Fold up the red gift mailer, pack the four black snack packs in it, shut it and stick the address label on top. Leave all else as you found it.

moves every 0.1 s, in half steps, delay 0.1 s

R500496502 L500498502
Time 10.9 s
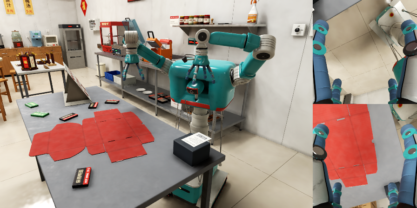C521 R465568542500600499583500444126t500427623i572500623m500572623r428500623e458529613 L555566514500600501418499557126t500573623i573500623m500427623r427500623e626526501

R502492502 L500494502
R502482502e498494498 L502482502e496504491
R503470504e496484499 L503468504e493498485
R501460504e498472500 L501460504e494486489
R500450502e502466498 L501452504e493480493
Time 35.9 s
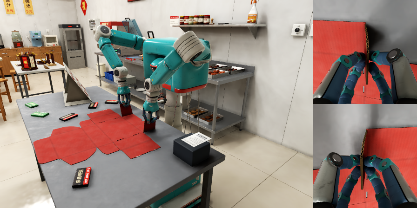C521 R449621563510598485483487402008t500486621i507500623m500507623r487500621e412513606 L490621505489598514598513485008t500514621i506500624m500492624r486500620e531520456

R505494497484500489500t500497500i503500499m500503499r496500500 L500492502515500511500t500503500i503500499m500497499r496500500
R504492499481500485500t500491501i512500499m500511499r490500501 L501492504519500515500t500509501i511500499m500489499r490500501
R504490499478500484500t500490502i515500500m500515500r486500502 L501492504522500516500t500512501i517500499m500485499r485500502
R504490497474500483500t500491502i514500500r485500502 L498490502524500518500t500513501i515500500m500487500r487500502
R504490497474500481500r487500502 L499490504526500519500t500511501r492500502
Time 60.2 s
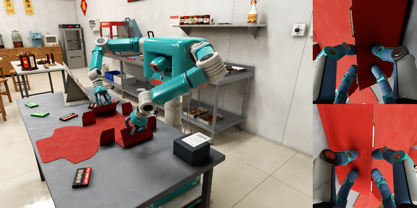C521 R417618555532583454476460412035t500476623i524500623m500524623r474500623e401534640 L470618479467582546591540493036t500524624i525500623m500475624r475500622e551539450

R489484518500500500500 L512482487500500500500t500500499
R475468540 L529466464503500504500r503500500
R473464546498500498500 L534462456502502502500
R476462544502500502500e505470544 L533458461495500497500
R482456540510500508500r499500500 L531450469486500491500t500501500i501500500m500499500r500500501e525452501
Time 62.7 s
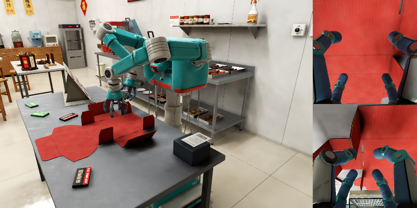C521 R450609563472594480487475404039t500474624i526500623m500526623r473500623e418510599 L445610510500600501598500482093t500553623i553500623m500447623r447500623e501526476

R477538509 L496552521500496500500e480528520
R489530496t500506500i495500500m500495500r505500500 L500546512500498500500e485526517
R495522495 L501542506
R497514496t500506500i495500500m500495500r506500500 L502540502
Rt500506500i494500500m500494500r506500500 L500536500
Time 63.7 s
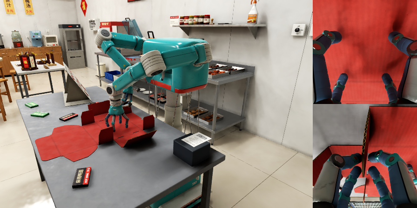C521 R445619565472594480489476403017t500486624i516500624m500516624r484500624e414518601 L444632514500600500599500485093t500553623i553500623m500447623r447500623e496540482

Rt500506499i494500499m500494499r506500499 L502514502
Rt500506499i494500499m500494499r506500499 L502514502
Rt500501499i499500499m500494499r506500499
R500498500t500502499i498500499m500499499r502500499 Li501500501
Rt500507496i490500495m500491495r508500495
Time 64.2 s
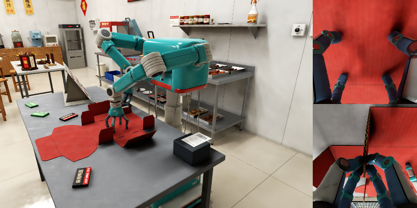C521 R445619565472594480489476403006t500491624i511500624m500510624r491500624e414519601 L444634514499600501599501485093t500553623i553500623m500447623r446500623e496542482

Rt500514492i481500489m500483489r516500489
Rt500517489i476500484m500477485r522500485 Li502500501
Rm500479486
R498496500i478500485 Lm500500499
Rr520500487
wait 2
R491494498506500491500 Lm500500501
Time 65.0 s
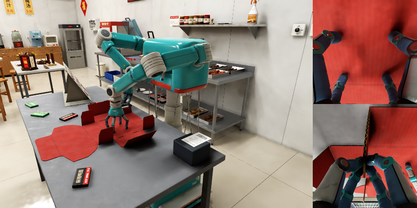C521 R445619565473594480489476403002t500493623i509500623m500508622r492500622e414519601 L444634514500600501599500485093t500553623i553500623m500447623r446500623e496542482

R484494493515500481500 Li503500501
R479494488520500476500e504468509
R476496484523502473500
R476498480523502471500
R473502479524500469500 Li503500502
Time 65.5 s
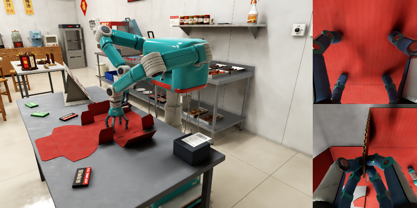C521 R442619563490599493486492401002t500493623i509500623m500508622r492500622e414513604 L443634514499600501599501485093t500553623i553500623m500446623r447500623e496542482

R469508480526500466500
R469512480527500464500
R469516480529500462500
R471520479529500462500
R474524483518500478500 Li504500500
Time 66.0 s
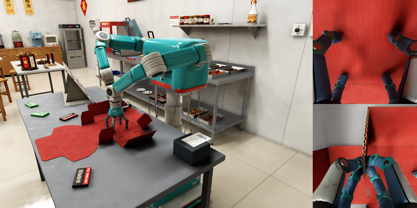C521 R435619558522596517487520403002t500493623i509500623m500508622r492500622e410525606 L443634514499600501599501485093t500553623i553500624m500447623r446500623e496542482

R476528484505500495500
R479530488499498504500 L504514501
R482534489497498505500
R484536491497500505500
R489536494499500506500i479499486r520499486
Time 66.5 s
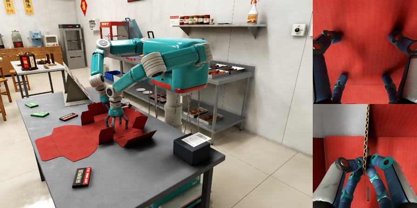C521 R429624553531593522490526404001t500493623i508500622m500508622r492500622e411536603 L443634514499600501599501485093t500553623i553500623m500447623r447500623e496542482

R494534499499498506500i479499486r520499486 Li504500500
R496530501499498504500i480499487r520499486
Ri480499487r520499486
R503514505i479499487r520499486 Lr499500501
Ri479499487r520499486
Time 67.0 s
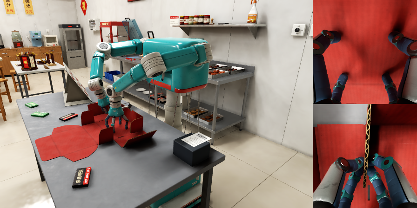C521 R426629551529594520488524404001t500494623i509500622m500508622r492500622e412540601 L443634514499600501599501485093t500553623i554500623m500447623r447500623e496542482

Ri479499487r520499486
Rt500513492i482499489m500483489r517499488 Li503500501
Rt500506497i492499496m500493496r508499496
Rt500499500i501500500m500501500r499500500
Rt500498500i502500500m500502500r498500500 Lr498500500
Rt500497500i503500500m500503500r497500500
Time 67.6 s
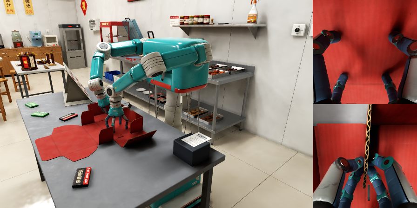C521 R426630551528594520488524404003t500493623i509500622m500509622r491500623e412540601 L443634514499600500599501485093t500553623i554500623m500447623r447500623e496542482

Rt500496500i504500500m500504500r496500500
Rt500488500i511500500m500512500r489500500 Lr498500500
Rt500482499i517500500m500516500r484500500 Lr497500500
Rt500486500i513500501m500514501
hold
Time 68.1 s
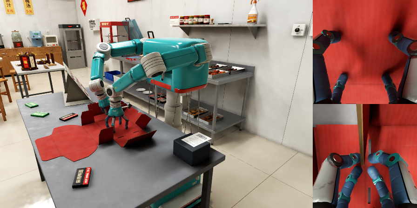C521 R427631552528594521489525404024t500481623i519500622m500518622r482500623e412540601 L443634514500600501599501485093t500553623i554500623m500447623r447500623e496542482

Lm500500499
Rm500501500 Li503500501
hold
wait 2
R493478495e501484496 Lm500500501r497500501
R486454491e500468498 Li503500501
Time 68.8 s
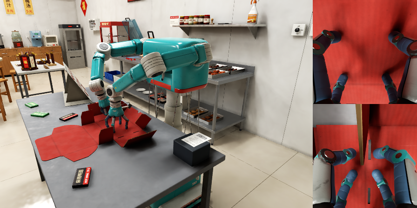C521 R427631552528594521489525404040t500473623i526500623m500526623r473500623e412540601 L443634514500600501599501485093t500553623i554500623m500447623r447500623e496542482

R483442487
R483438487 Lr496500500
R478428484
R476422482500498500500
R476430480496482501500e507466493
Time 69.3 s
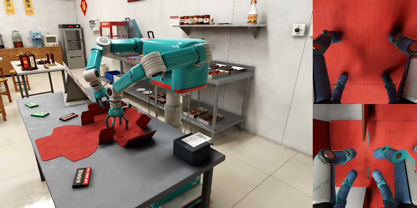C521 R422613548528594521489524404040t500473623i526500623m500526623r473500623e412531601 L443634514500600501599501485093t500553623i553500623m500447624r447500623e496542482

R474448481490464500500e507476493
R475470478485444499500e508492488
R474488481481428498500e506502489
R476498480479420498500
R476500482479418498500 Li503500500
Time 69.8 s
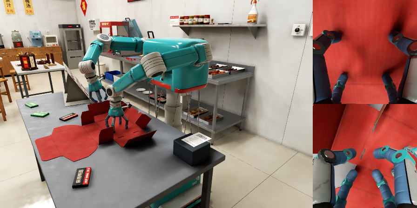C521 R414604543519596520536512407040t500473623i526500623m500526623r473500623e413526599 L443634514500600501599501485093t500553623i553500623m500447624r447500623e496542482

R476498482480420500500 Lr496500500
R476498482480420500500e497504505
R476498482479420498500e496502509
R474500481479422498500e494508509
R464510474484436499500e501520494
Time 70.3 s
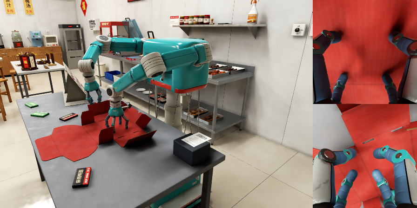C521 R407604538507599510590498457040t500473623i526500623m500526623r473500623e413528600 L443634514499600501599501485093t500553623i553500623m500447624r447500623e496542482

R455520466487454498500 Lm500500499
R469518476494476499500 Lr496500500
R488506490498492500500
Li503500501
hold
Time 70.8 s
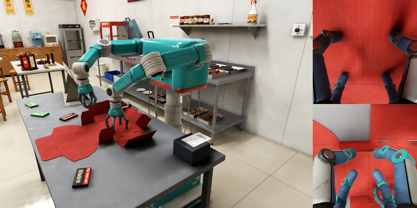C521 R400607532506600505599495485040t500473623i526500623m500526623r473500623e414534597 L443634514500600501599501485093t500553623i554500623m500447623r447500623e496542482

R500500500
R498516500
R496536501
R498542502
R500540502t500502500i498500500m500498500r501500500
R502530502t500505500i495500500m500496500r504500500
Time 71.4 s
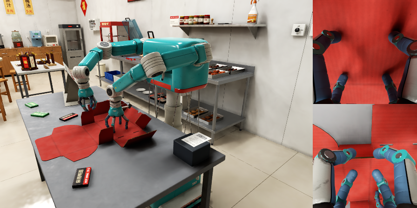C521 R400614532506600505599495485040t500473623i526500623m500526623r473500623e415538597 L443634514500600501599501485093t500553623i553500623m500447623r446500623e496542482

R502522502m500496500
R500512500t500505500i495500500m500496500r504500500
Rt500505500i495500500m500496500r504500500
Rt500505500i495500500m500496500r504500500
Rt500505500i495500500m500496500r504500500
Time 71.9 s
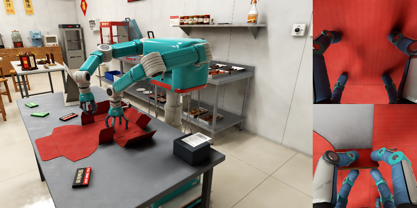C521 R400619533506600505599495485029t500480623i521500623m500522623r477500623e415542596 L443634514500600501599501485093t500553623i553500623m500447623r446500623e496542482

Rt500505500i495500500m500495500r504500500
Rt500505500i495500500m500495500r504500500
Rt500505500i495500500m500495500r504500500
Rt500505500i495500500m500495500r504500500
Rt500505500i494500500m500495500r504500500
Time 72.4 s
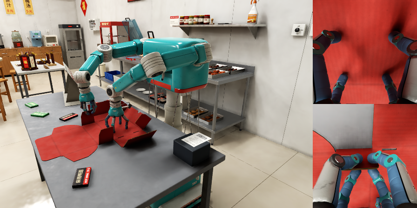C521 R400619533506600505599495485015t500487623i514500623m500515623r483500623e415542596 L443634514500600501599501485093t500553623i553500623m500447623r446500623e496542482

Rt500505500i494500500m500495500r504500500
Rt500505500i494500500m500495500r505500500 Li504500501
Rt500501499i494500499m500499499r505500500
Rt500500499i498500499m500500499r505500500
R505498505493500507500t500504498i495500497m500495498r503500499
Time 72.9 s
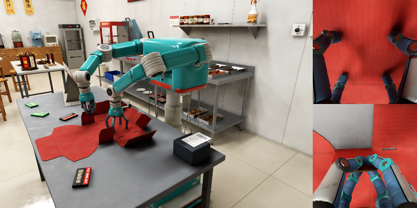C521 R400619533506600505599495485006t500492624i508500625m500511624r488500623e415542596 L443634514500600501599501485093t500553623i553500623m500447623r446500623e496542482

R512496510487500517500t500511495i486500492m500486493r511500494e476462533
R517496515482500524500t500516491i479500486m500479488r518500488
R522496516481500528500t500517489i476500483m500477485r522500485
R524500520480500531500r520500486
R527504521476500531500i477500484
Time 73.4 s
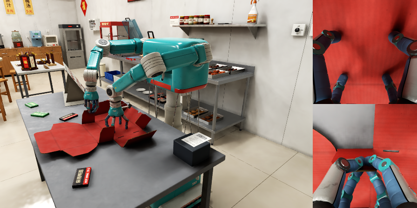C521 R403619535488599492598510485003t500493623i507500623m500509623r491500622e410533603 L443634514500600501599500485093t500553623i554500623m500447623r446500623e496542482

R527508523476500533500t500516490r519500487
R529512523476500533500
R529516523479500529500
R529520523485500519500 Li502500500
R527522521496500503500
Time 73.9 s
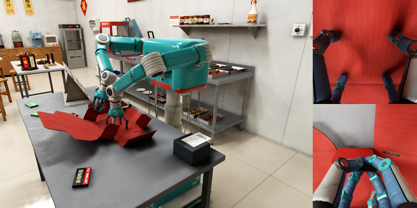C521 R409619539460587471591535480002t500493623i506500623m500509623r491500622e409527607 L443634514500600501599501485093t500553623i555500623m500447623r446500623e496542482

R524526520512500487500
R520530516518500478500 Li501500500
R517532515520500476500m501479487 L504510499i501500501
R513534516520502476500 L500482498
R511536512520502476500 L498444498e503458493
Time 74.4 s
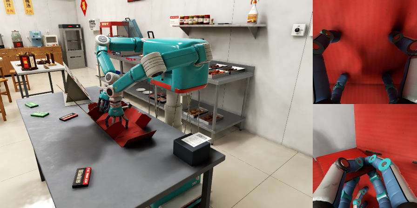C521 R415624543468592476594528482002t500494623i507500623m500508623r491500621e409529607 L443634515499600501599501485093t500553623i555500623m500447623r446500623e496542482

R508536511516500480500 L502414500505500505500i499500500r501500500e516438476
R504534509513500485500i477499484m501480486r518499489 L513406502515500511500t500498500m500503501r502500500e536438454
R501530506510502490500 L531410504531500522500t500497500i497500499r505500500e571452427
R500524502505502495500 L552412506545500532500i496500499r505500500e611468402
R498516502 L566422505553502540500t500500501i499500500m500503500r502500500e641490398
